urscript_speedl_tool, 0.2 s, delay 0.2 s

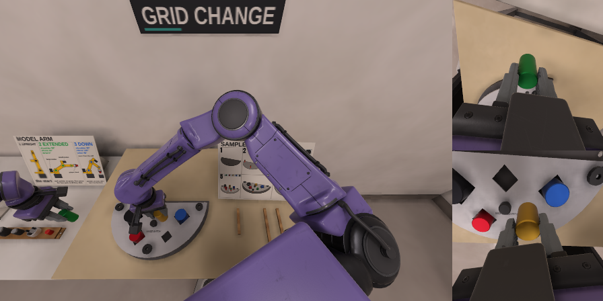R -250 580 200, 0 100 0, 97 0 24, 35. L -601 577 196, 0 100 0, -9 0 100, 29. Base. Camera 733, 0 75 66, 100 0 0

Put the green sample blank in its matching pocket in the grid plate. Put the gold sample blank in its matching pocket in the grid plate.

speedl(in_tool([0.028, -0.020, 0.083, 0.01, -0.01, -0.06]), a=5) # right
rq_move(254) # right
speedl(in_tool([0.000, 0.000, 0.000, 0.00, 0.00, 0.00]), a=5) # left
rq_move(255) # left
set_base([0.000, 0.000, 0.00])
